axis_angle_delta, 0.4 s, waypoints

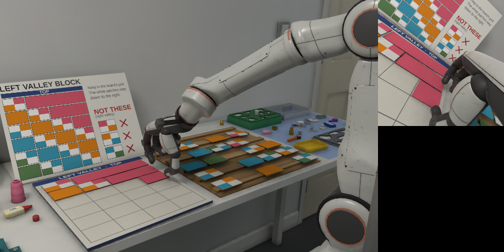R 596 105 38, 12 -1 -99, 99 0 12, 39, tips 21 23 163, 22 105 162, 9 63 100, -14 57 88, -31 56 78. Base. Camera -243 666 479, 75 -60 -30, -62 -78 2

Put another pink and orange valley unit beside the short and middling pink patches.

position: 2.7 -16.2 1.0; rotation: -0.12 0.99 -0.12 3.3; gripper: 3.4; thumb: 0.1 0.5 -0.2; index: 0.0 0.0 0.0; middle: 0.0 -0.1 0.5; ring: 0.0 0.0 0.6; little: 0.1 -0.1 0.6
base: 0.0 0.0 0.0
